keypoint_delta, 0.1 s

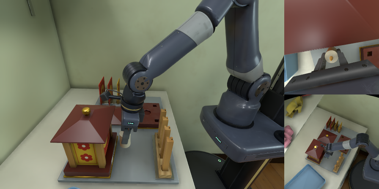R -47 378 361, -18 98 -2, -11 0 99, 36. Base. Camera 477, 2 50 86, 100 -4 0

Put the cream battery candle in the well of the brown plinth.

R515489539498499532503499461 B500500500
